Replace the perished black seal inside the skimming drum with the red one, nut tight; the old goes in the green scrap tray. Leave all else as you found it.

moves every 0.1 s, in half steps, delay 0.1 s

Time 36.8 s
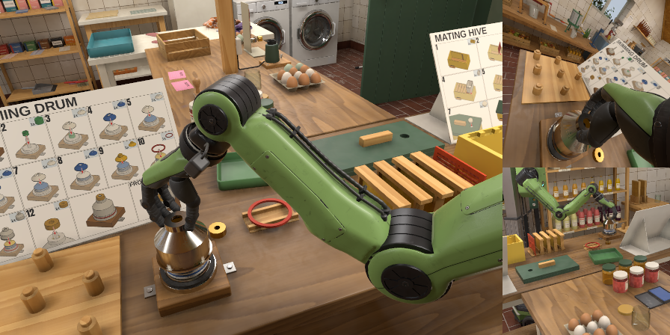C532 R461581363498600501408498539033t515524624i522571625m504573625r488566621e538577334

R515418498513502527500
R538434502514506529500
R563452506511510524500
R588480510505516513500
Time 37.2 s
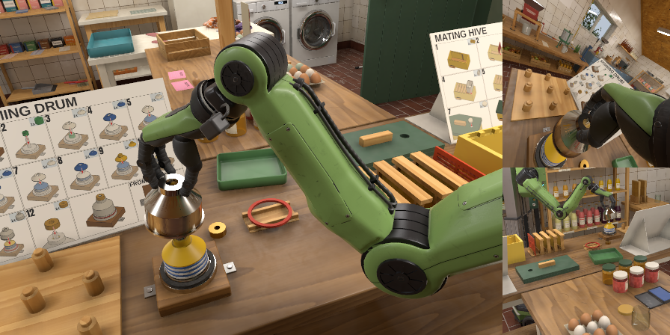C532 R465565364480597509411478540033t515524624i522571625m504573625r488566621e542580335

R602502514502520503500
R606516514499522498500
R602528514496522493500
R586550514492522486500
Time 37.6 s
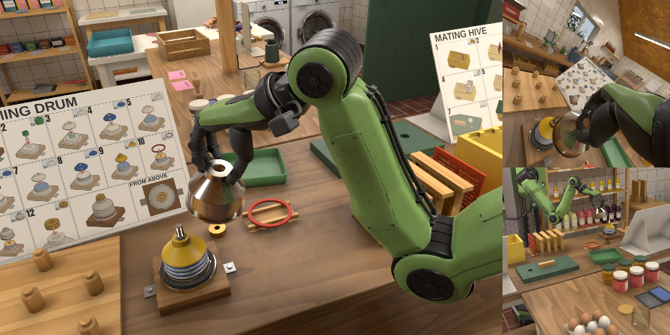C532 R486566366478597514418474552033t515524624i522571625m504573625r487566621e555588340

R562574513486520480500
R531594510481516474500
R508600507481510474500
R497594504485506481500
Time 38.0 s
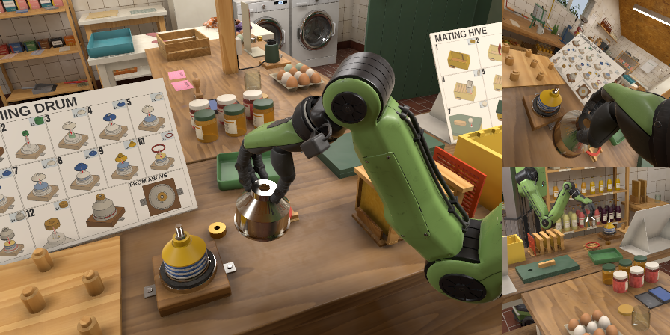C532 R497582368493600505423491563033t515524624i522571625m504573625r487566621e565592340

R498582501491502489500
R502568499
R502554499
R500538500
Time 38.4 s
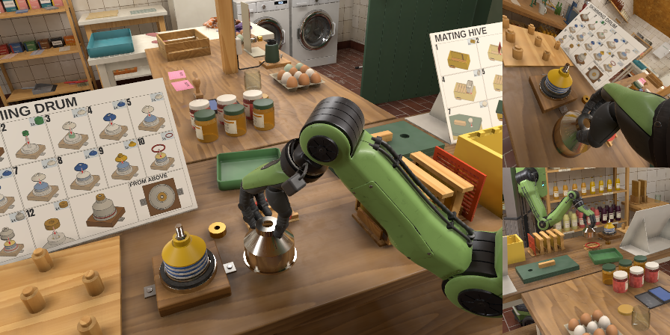C532 R497599368500600500424500565033t515524624i522571625m504573625r487566621e571596337

R500524500500498500500
R499510498
hold
hold
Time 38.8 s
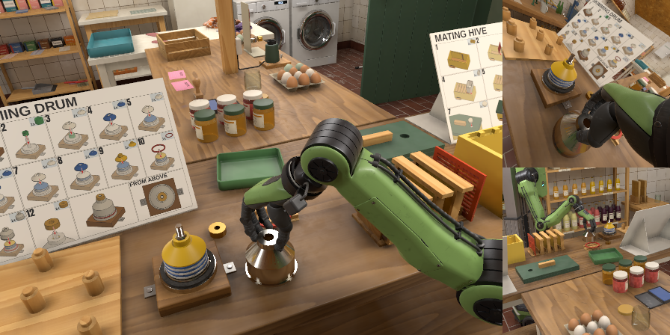C532 R497602368500600500423500564033t515524624i522571625m504573625r487566621e572597336

R500500500t503529490i498481494m501487496
Rt501514497i499491498m501494499
Rt500499500i501500500m500501500
Rt500499500i501502500m500502500r500502500
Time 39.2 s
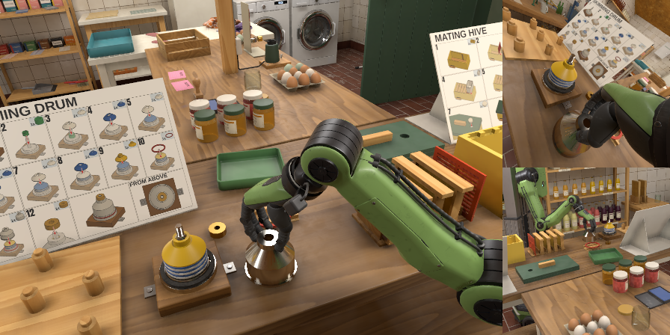C532 R497602368500600500423500564035t515522624i522571625m504573626r487566621e572597336

R500500500t500498500i500503500m500503500r500504500
Rt500497500i500504500m500504500r500505500
Rt500490500i499509500m500509500r500513500
Rt500490500i499508500r500514500
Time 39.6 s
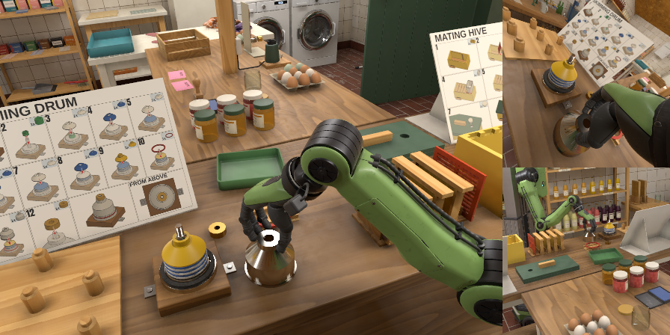C532 R497602368500600500423500564046t515517624i522577625m504579626r487573622e572597336

Rm500504500r500510500
hold
Ri500501500
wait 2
R500470500500502500500t500499500i500502500m500501500r500502500
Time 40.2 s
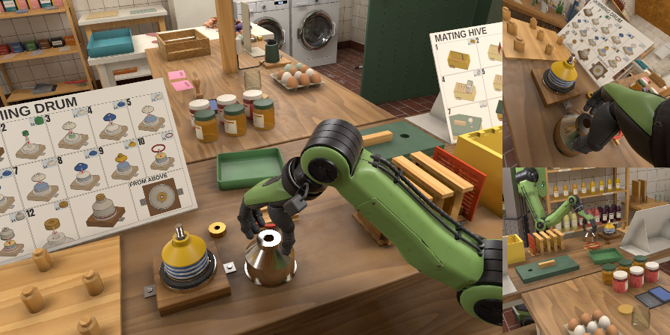C532 R497602368500600500423500564058t515510624i521583625m504584626r487583622e572597336

R497440499t500491500i500510500m500509500r500510500
R485414497501498502500t500483500i500518500m500518500r500518500
R468410495500492500500t500480499i500517500m500520500r500520500
R438424491500484500500
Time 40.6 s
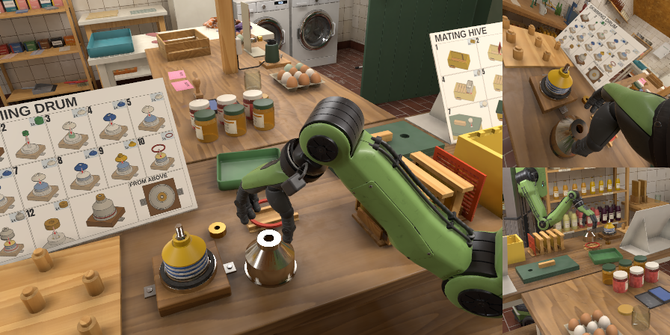C532 R495590368500600500423500564086t515497625i521598626m504597626r487598622e562592339

R413448487499476498500i500505498
R400474485500472500500
R400488485500474500500
R412496486501478502500i500504499
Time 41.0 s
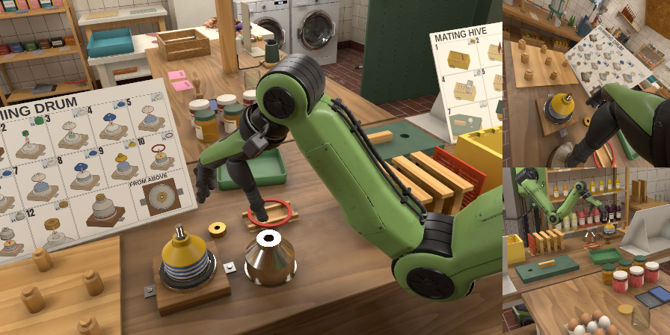C532 R477580366501600500413501550096t515488623i521602625m504606626r487607622e545582337

R426498487501484502500
R444500490501488502500
R458500494501492502500
R476498495
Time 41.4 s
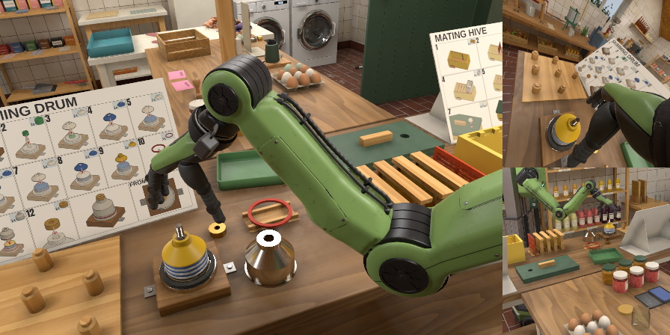C532 R463580364501600500408501540096t515488623i521606624m504606626r487607622e538577334

R492500498
R500500500500500500500
hold
hold
hold
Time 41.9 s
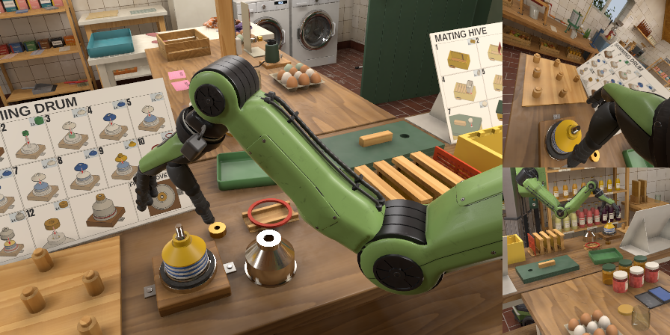C532 R461580363500600500408500539096t515488623i521606624m504606626r487607622e537576334

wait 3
R499524498
R499552498
R499576498
R500580500
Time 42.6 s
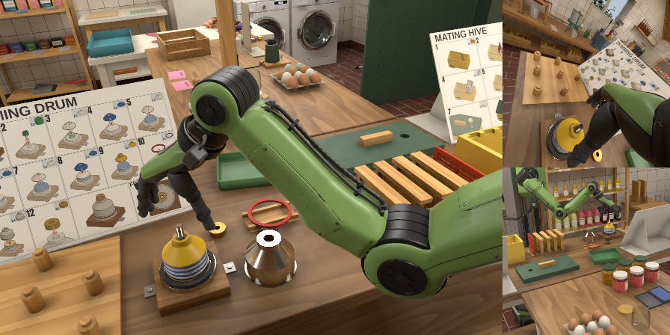C532 R461587363500600500408500539096t515488623i521606624m504606626r487607622e540580333

R500580500
R502572499
R500560500
R500548500
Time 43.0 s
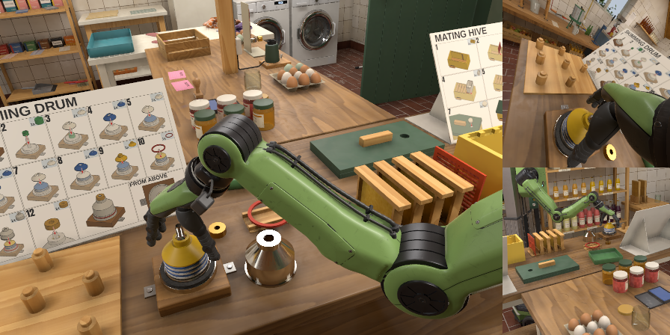C532 R461602363500600500408500539096t515488623i521606624m504606626r487607622e546585330

R500536500
R500524500
R500514500
hold
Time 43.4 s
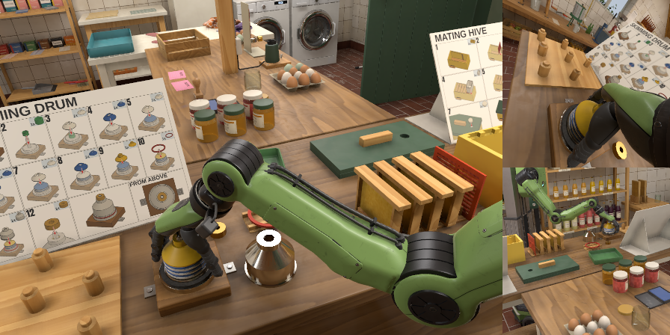C532 R461609363500600500408500539096t515488623i521606624m504606626r487607622e547586330

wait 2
Rt500507501i500495501m500498499r500498500
Ri500493501m500495499r500495500
hold
Rt500503500m500499500r500494500
Rt500501500m500497500r500497500
Rt500501501
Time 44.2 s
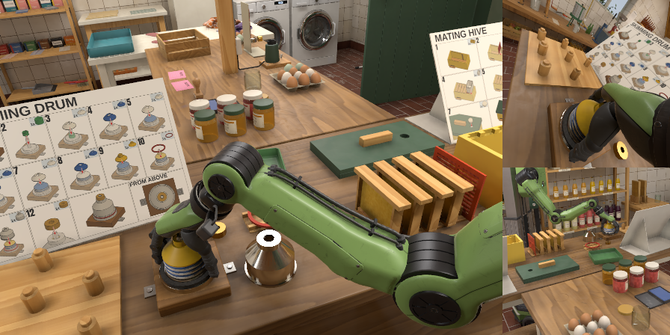C532 R461609363500600500408500539091t515495624i521600625m504601625r487599622e547586330

Rt500502501
Rt499501501i499498501m500499501
R502502499m500499501
Rm500498501
Rm501500500
R502502499t500504501i500497501m500499500r500495500
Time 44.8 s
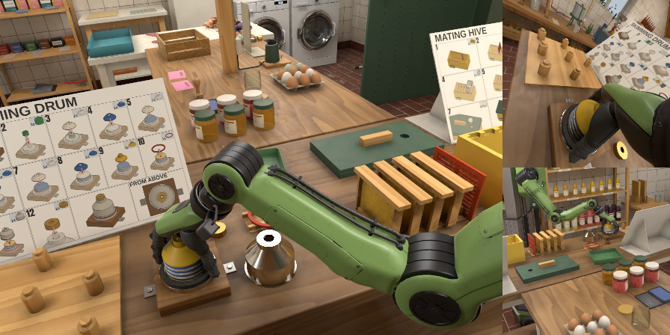C532 R461609363500600500408500539091t515494625i521600626m504600626r487599622e547586330

R502500499t500506501
Rt500505501m500498500r500497500
R500498500i500496501
R500496500
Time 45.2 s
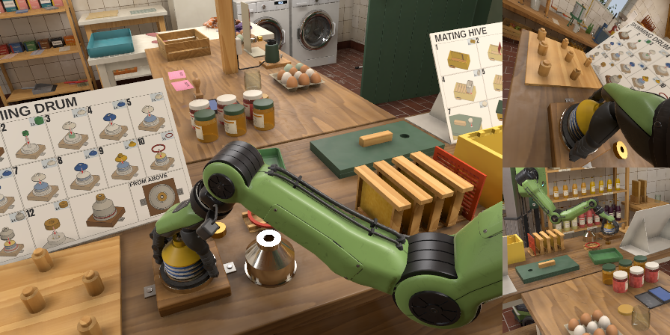C532 R461609363500600500408500539089t515496625i521600626m504600625r487595622e547586330

R500494500
R500490500
R500486500
R500482500
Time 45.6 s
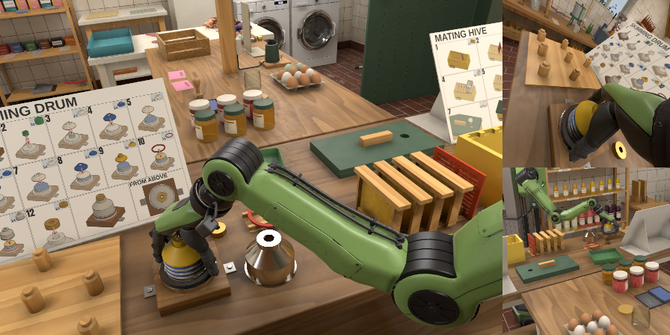C532 R461607363500600500408500539089t515495625i521599626m504600625r487595622e547586330

R500478500
R500474500
R501474502
R500476500r500505500
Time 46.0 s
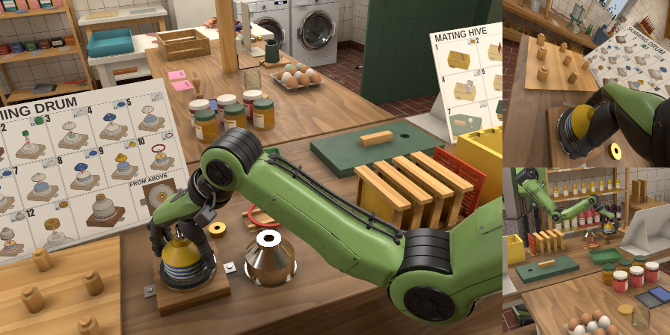C532 R461602363500600500408500539084t515499626i521596627m504599625r487595622e545585331

R500474500t500496499i500503499m500501500
R499472498t500498500m500499500
R500468500t500502500i500501500
R500466500
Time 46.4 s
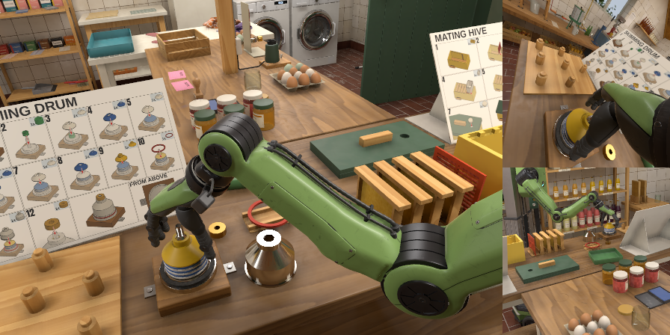C532 R461596363500600500408500539084t515499626i521598626m504598625r487600622e543583331

R500462500t500502500m500499500
R499462498t500495499i500501499m500501500
R499472498
Rt500496499
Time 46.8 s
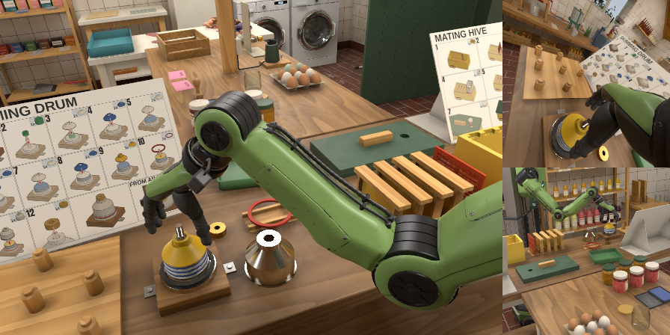C532 R461589363500600500408500539087t515496625i521598626m504598625r487600622e541580332

R502498499
hold
R500500500t500497500i500503500m500503500r500503500
Rt500493499i500507499m500508500r500507500
hold
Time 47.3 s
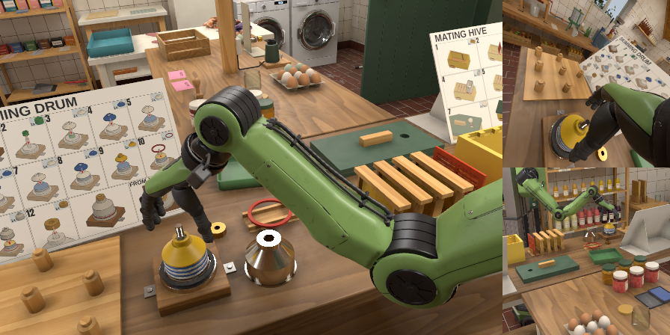C532 R461589363500600500408500539094t515493624i521602625m504601626r487602622e541580332

hold
hold
hold
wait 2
R500524500
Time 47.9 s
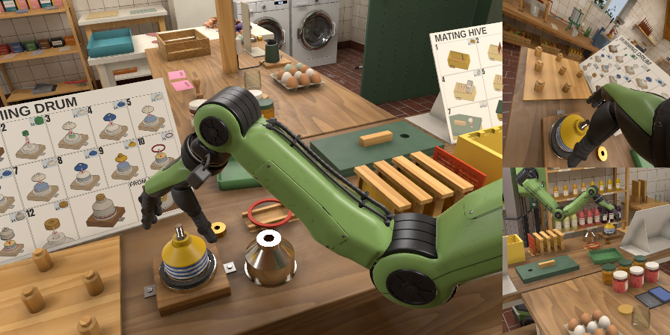C532 R461589363500600500408500539096t515488623i521606624m504606625r487607622e541580332

R500548500
R500566500
R500564500
R500560500
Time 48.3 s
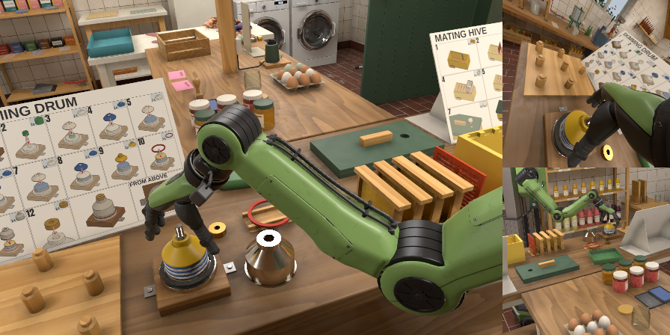C532 R461599363500600500408500539096t515488623i521606624m504606625r487607622e545584331

R500548500
R500536500
R500524500
R500512500
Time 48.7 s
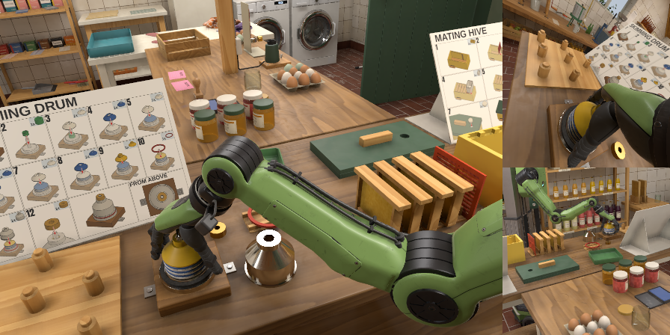C532 R461608363500600500408500539096t515488623i521606624m504606625r487607622e547586330

R500504500
hold
hold
Rt500507502i500495502m500495500r500495500
hold
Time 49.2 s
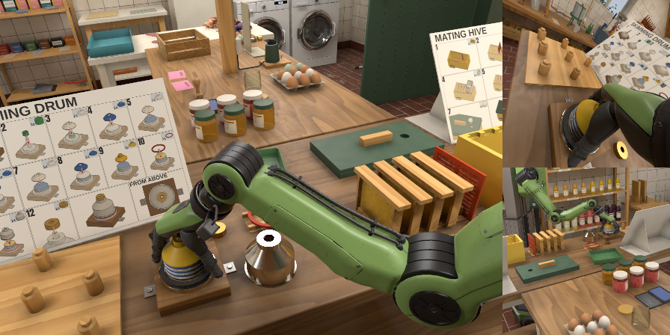C532 R461609363500600500408500539096t515490623i521605625m504605625r487605622e547586330

Rt500505501i500495501m500495500r500496500
Rt500501501i500499500m500501500r500496500
Rt500505502i500498501m500501500
hold
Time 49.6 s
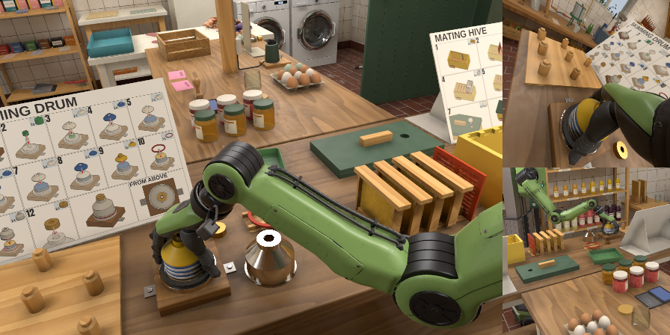C532 R461609363500600500408500539093t515494625i521601625m504603625r487599622e547586330

Rt500504501i500497501m500499500r500498500
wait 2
Rm500499500
hold
R500502500
R500500500
hold
R500498500
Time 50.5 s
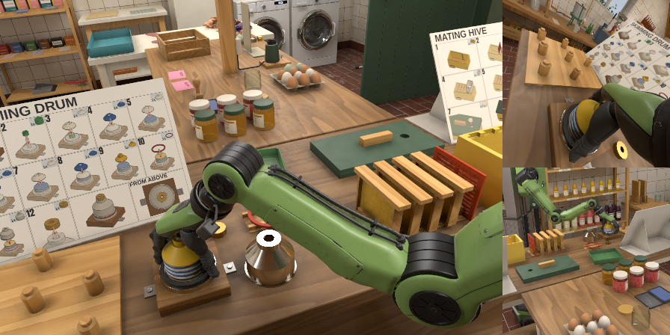C532 R461609363500600500408500539091t515495625i521601626m504602625r488597622e547586330

R500496500
R500494500
R500492500
R500488500
